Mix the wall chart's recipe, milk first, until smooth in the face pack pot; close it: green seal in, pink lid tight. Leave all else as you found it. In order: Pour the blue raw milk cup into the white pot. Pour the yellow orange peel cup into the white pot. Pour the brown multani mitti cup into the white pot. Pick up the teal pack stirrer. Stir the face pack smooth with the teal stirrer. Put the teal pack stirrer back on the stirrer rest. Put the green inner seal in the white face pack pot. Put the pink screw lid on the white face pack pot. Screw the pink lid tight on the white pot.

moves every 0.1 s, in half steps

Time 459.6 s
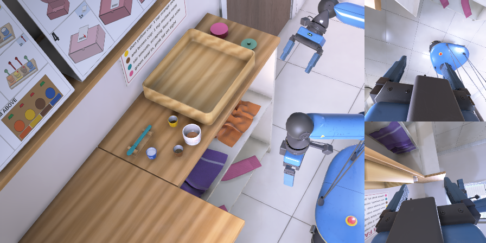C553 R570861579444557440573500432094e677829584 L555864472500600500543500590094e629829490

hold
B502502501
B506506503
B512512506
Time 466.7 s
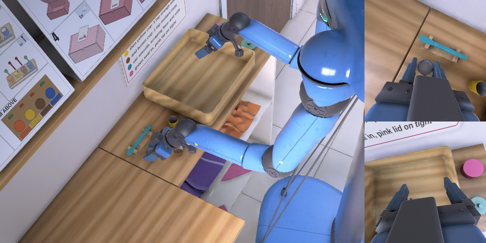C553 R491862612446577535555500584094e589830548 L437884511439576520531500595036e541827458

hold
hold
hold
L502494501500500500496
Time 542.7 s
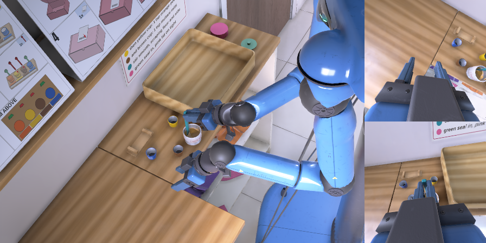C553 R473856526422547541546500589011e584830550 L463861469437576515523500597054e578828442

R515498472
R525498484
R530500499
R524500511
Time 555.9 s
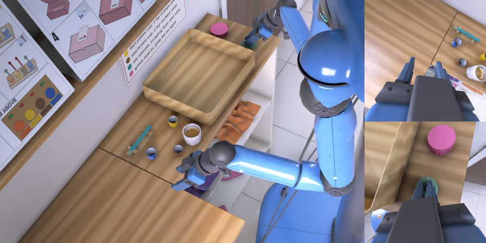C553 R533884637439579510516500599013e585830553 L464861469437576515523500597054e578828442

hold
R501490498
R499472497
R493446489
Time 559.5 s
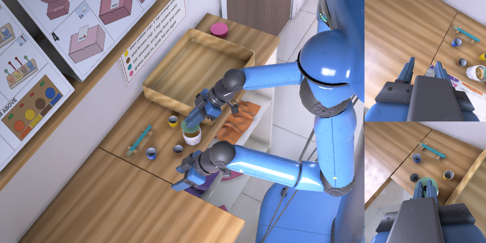C553 R473865525430570484478500597013e592829552 L464861469437576515523500597054e578828442

R497516507499500502500
R498524506
R501530503499500502500
R504524501
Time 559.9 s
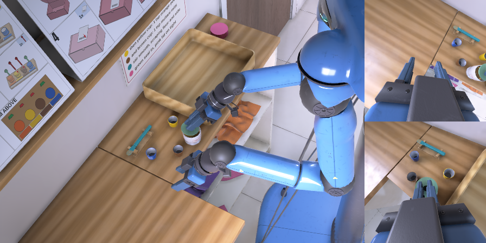C553 R473871526429569484478500597013e593829552 L464861469437576515523500597054e578828442

R508516501
R508510501502500494500
R504506500503500486500
R498506499505500481500
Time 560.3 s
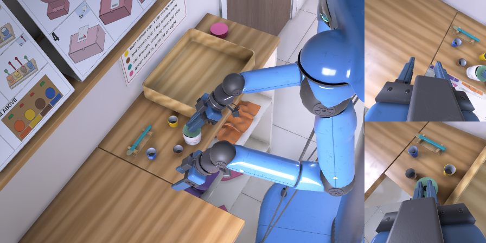C553 R474873526434573485478500597013e592829552 L464861469437576515523500597054e578828442

R496508500506500479500
R496508500503500486500
R498506499
hold
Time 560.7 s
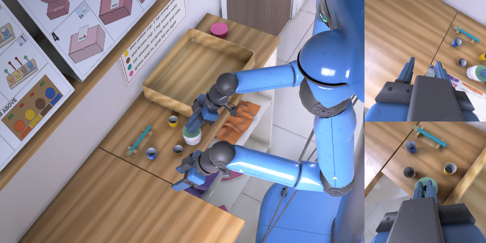C553 R473874526440579486478500597013e587830551 L464861469437576515523500597054e578828442

R502504501
hold
hold
R500504500501500498540
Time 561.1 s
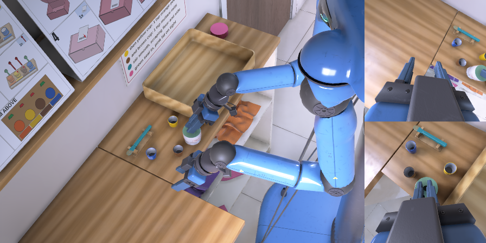C553 R473874526440579486478500597013e587830551 L464861469437576515523500597054e578828442

R500504500500500500540
R500504500500500500540
R500504500500500500540
R500504500500500500540
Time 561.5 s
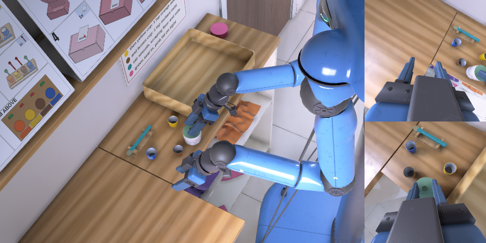C553 R473874527440579486478500597043e587830551 L464861469437576515523500597054e578828442

R500504500500500500540
R501504498501500498537
hold
R500500500
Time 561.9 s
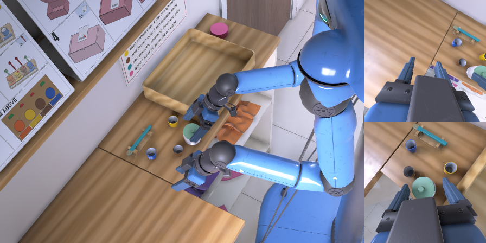C553 R473875526441579486478500597088e587830551 L464861469437576515523500597054e578828442

hold
R502492501
R507482503
R514464503
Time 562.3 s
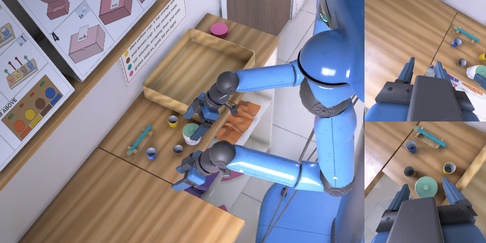C553 R474873527440579486478500597088e587830551 L464861469437576515523500597054e578828442

R522444504
R525428514
R524422528
R521428553498504499500
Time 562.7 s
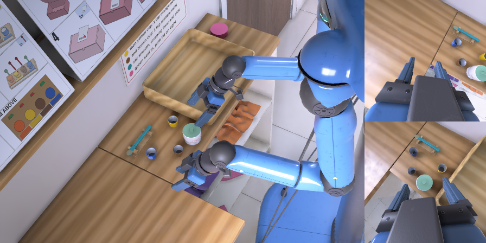C553 R480857531440579487478500598088e591829552 L464861469437576515523500597054e578828442

R519438580495514496500
R520448600493526491500
R523458607492534488500
R522468611490540488500
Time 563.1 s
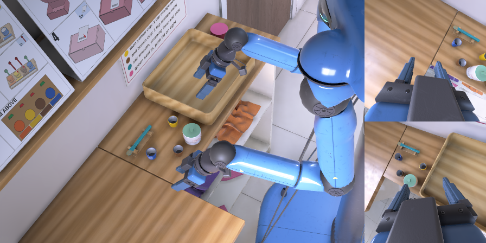C553 R484846553443582493498507600088e591829550 L464861469437576515523500597054e578828442

R522474615489544485500
R524480616489548485500
R524486618489548485500
R524494618487550482500
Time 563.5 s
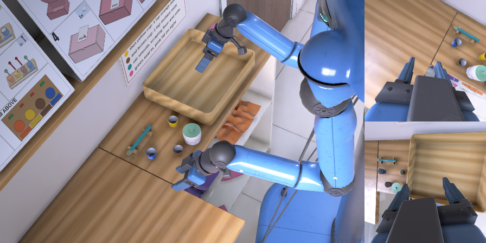C553 R490842578452588503533515593088e584830551 L464861469437576515523500597054e578828442

R526500619486552482500
R526504619487552482500
R526510617487552482500
R527518615486552482500
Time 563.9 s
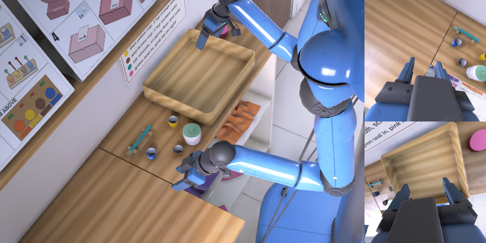C553 R495844603467594509568517572088e573829558 L464861469437576515523500597054e578828442

R527524615486552482500
R526532612487552482500
R527538609487552482500
R526546606487550482500
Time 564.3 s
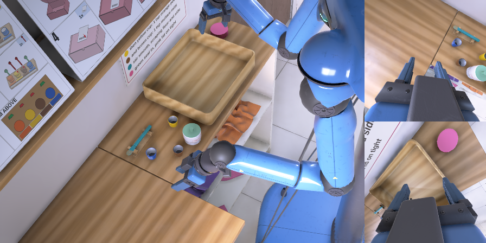C553 R501851627483598508591513539088e565825570 L464861469437576515523500597054e578828442

R526552602489548485500
R523558597490546486500
R522564594490542486500
R520566582492536488500
